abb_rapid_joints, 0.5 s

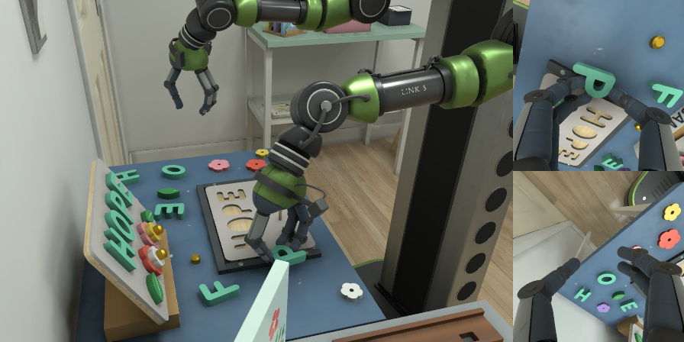R joints 3 -10 107 -28 -67 -133, 446 -291 883, 0 0 -100, -69 72 0, 50, tips 0 -34 145, 12 33 147, -12 33 147. L joints -14 -10 93 -25 -49 -140, 447 166 800, 0 0 -100, 96 27 0, 25, tips 0 22 144, 12 -24 146, -12 -16 144. Torso joints 738. Base. Camera 709 667 1268, -35 -79 -50, -91 41 0
T_ROB_R: MoveAbsJ [3.5,-10.1,106.6,-28.2,-67.3,-133.0], vmax, fine, tool0;
T_ROB_R: g_MoveTo 50.3;
T_ROB_R: Set_thumb [0.0,-34.0,145.4];
T_ROB_R: Set_index [11.5,33.4,146.6];
T_ROB_R: Set_middle [-11.5,33.4,146.6];
T_ROB_L: MoveAbsJ [-14.1,-10.0,92.7,-24.8,-49.3,-139.8], vmax, fine, tool0;
T_ROB_L: g_MoveTo 25.0;
T_ROB_L: Set_thumb [0.0,22.1,144.0];
T_ROB_L: Set_index [11.5,-24.2,146.4];
T_ROB_L: Set_middle [-11.5,-15.9,144.2];
Set_torso [738.4];
Set_base [0.0,0.0,0.0];

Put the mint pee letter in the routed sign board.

T_ROB_R: g_MoveTo 50.8;
T_ROB_R: Set_thumb [0.0,-34.3,145.4];
T_ROB_R: Set_index [11.5,33.7,146.7];
T_ROB_R: Set_middle [-11.5,33.7,146.7];
T_ROB_L: MoveAbsJ [-35.5,3.2,79.7,-38.8,-69.8,-103.8], vmax, fine, tool0;
T_ROB_L: g_MoveTo 10.0;
T_ROB_L: Set_thumb [0.0,13.8,141.9];
T_ROB_L: Set_index [11.5,-9.2,142.4];
T_ROB_L: Set_middle [-11.5,-15.1,144.4];
Set_base [0.1,-0.1,0.0];
